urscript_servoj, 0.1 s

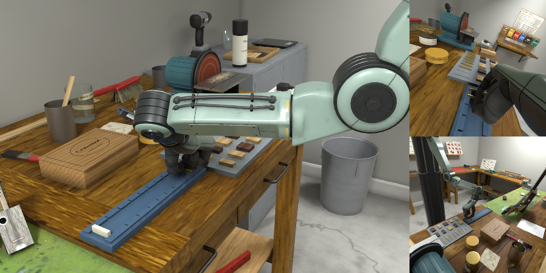R joints -20 23 63 -45 -92 121, 649 26 22, 28 -13 -95, -11 -99 10, 0, tips 22 48 129, 25 63 131, 9 55 75, -13 51 68. Torso joints 809. Base. Camera 151 649 463, 52 -75 -41, -83 -56 -2
servoj([-0.3417, 0.4005, 1.1048, -0.7882, -1.6125, 2.1184])
rq_move(255)
set_thumb([0.022, 0.048, 0.129])
set_index([0.025, 0.063, 0.131])
set_middle([0.009, 0.055, 0.075])
set_ring([-0.013, 0.051, 0.068])
set_torso([0.809])
set_base([0.000, 0.000, 0.0000])

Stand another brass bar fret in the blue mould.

servoj([-0.3413, 0.4017, 1.0994, -0.7881, -1.6094, 2.1214])
set_thumb([0.023, 0.050, 0.127])
set_index([0.026, 0.061, 0.129])
set_middle([0.009, 0.054, 0.076])
set_base([0.000, 0.000, -0.0003])
